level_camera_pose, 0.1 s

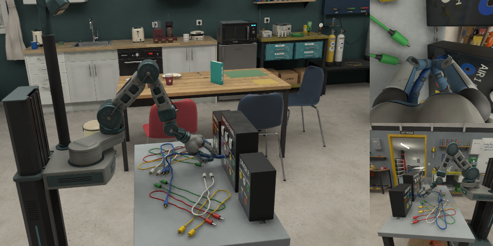R 109 798 1669, 76 65 10, 54 -54 -64, 0, tips 0 -10 157, 8 0 159, 0 9 157, -16 0 154. Base. Camera 862, -1 35 94, 100 3 0
R527699667576565510554446436000t500500500i500500500m500500500r500500500 B500500500

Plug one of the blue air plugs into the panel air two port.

R532699666576564509554446435000t500533475i453500455m500454457r538500470
